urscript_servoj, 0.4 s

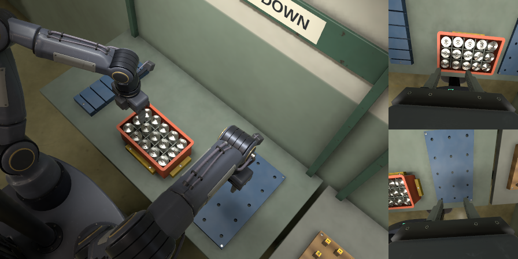R joints 5 10 4 98 -22 73 6, 416 -291 210, 0 0 -100, 0 -100 0, 50. L joints 3 27 44 101 -35 76 54, 394 64 192, 0 0 -100, 0 -100 0, 60. Torso joints 510. Base. Camera 79 -458 1138, 37 32 -87, 69 -72 3
servoj([0.0826, 0.1663, 0.0682, 1.7088, -0.3770, 1.2782, 0.0986]) # right
rq_move(140) # right
servoj([0.0477, 0.4773, 0.7732, 1.7662, -0.6091, 1.3251, 0.9464]) # left
rq_move(116) # left
set_torso([0.510])
set_base([0.000, 0.000, 0.0000])

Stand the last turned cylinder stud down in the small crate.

servoj([0.0821, 0.1666, 0.0683, 1.7086, -0.3779, 1.2781, 0.0995]) # right
servoj([0.3106, 0.3083, 0.7385, 1.7806, -0.5426, 1.3260, 0.6053]) # left
set_base([0.000, 0.000, 0.0003])
